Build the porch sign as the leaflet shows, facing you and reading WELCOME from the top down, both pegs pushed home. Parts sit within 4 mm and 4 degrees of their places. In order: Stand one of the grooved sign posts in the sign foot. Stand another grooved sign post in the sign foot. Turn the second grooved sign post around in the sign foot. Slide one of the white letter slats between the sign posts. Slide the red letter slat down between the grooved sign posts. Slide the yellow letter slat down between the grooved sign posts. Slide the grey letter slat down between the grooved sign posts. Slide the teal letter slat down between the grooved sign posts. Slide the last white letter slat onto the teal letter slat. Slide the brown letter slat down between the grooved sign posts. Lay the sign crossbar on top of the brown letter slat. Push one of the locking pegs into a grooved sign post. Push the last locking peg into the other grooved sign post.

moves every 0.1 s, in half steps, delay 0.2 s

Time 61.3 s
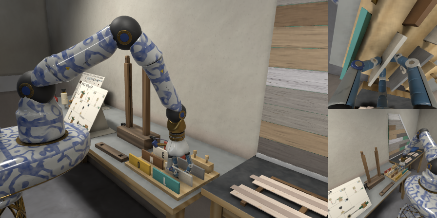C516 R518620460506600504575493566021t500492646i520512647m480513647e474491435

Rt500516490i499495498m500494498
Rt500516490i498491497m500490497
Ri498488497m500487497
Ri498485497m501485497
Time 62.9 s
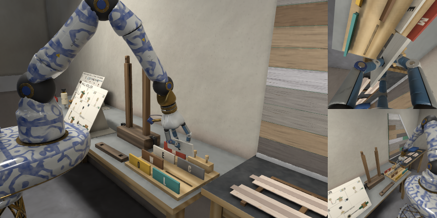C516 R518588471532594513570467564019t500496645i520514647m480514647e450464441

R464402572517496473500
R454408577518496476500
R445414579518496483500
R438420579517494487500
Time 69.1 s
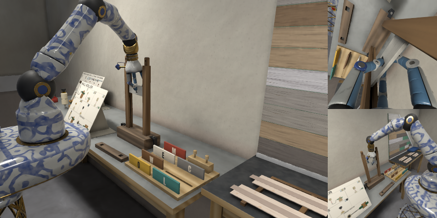C516 R468558561511599509573486567019t500496645i520514647m480513647e438469482

R500614500
R499614498
R500610500
R499596498e520548530
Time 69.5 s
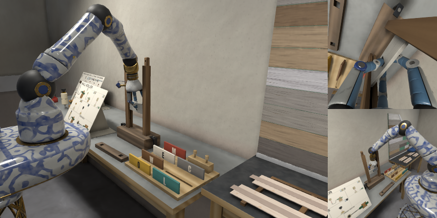C516 R468586561511599509573486567019t500496645i520514647m480514647e443480491

R499578498e516542522
R499554498e510530516
R500532500e503518512
R500514500e502508506
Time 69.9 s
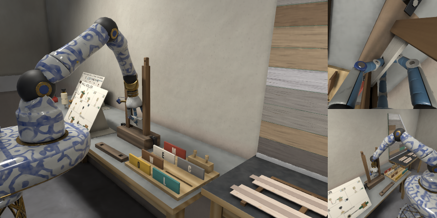C516 R468605560511599509573486567019t500496645i520514647m480514647e446489497

Re501502502
R499504498501500502500
hold
Rt500502498i500496499m500497500
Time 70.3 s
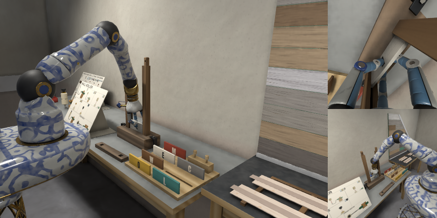C516 R468607561511599510573485567019t500496645i520514647m480514647e447489497

hold
R502504499t500501500i500498500m500498500
R502502501t500500501i500499500m500499499
R502500501t500499500i501500500m499500500
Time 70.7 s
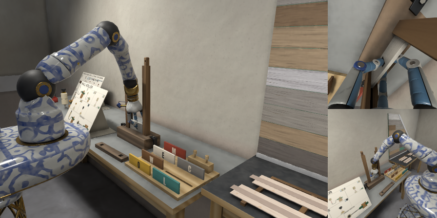C516 R468607561510599510573485567021t500495644i520515647m480515647e447490497

R502496501t500499499i502500500m498500500
R502480501t500499499i503501500m497501500
R502462501t500493500i506502500m494502500
R498456499t500482501i506502500m494502500
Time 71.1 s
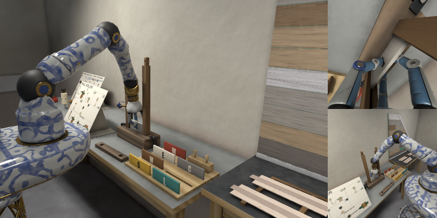C516 R468607561510599510573486567024t500492645i521515647m479515647e447489497

R494460493i503500500m496500500
R480472480t500490501i500498500m500499500
R465482470i497497500m502498500
R459492463i496497500m503498500
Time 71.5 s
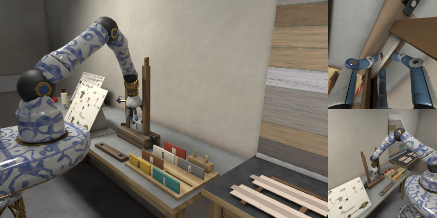C516 R467599560510599510573486567042t500476646i527517647m473516647e445483493

R462494460502500499500i496497499m504497500
R483484453515500500500
R505472443529498498500
R531460430540498495500i499500500
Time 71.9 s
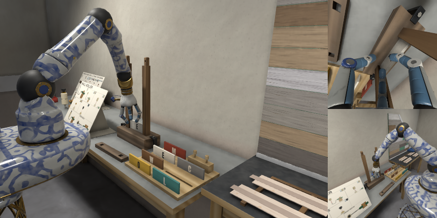C516 R460597552511599512573484566037t500475646i523513647m477514647e440475488

R546452423547500489500
R558452424547504481500
R568458428543508474500
R582472436532512464500
